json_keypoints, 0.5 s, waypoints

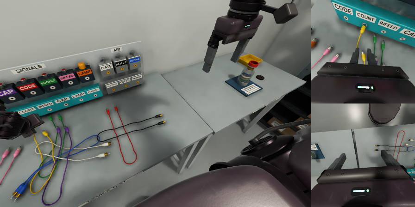R 344 -383 381, 0 0 -100, 0 100 0, 110. L 666 308 82, 62 17 -76, 28 -96 1, 23. Base. Head -28 48. Camera 124 -37 589, 59 -32 -74, -47 -88 0
{"right": {"points": [344.0, -383.4, 501.1, 343.7, -448.2, 381.0, 343.7, -318.2, 381.1]}, "left": {"points": [591.3, 286.6, 173.1, 672.0, 286.6, 81.7, 660.0, 328.4, 81.5]}, "base": [0.0, 0.0, 0.000], "head": [-0.490, 0.835]}

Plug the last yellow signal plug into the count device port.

{"right": {"points": [344.2, -383.2, 501.2, 343.9, -448.1, 381.2, 343.8, -318.1, 381.3]}, "left": {"points": [553.0, 245.7, 162.9, 631.8, 262.8, 71.4, 611.4, 301.1, 71.2]}, "base": [0.0, -0.1, 0.000]}
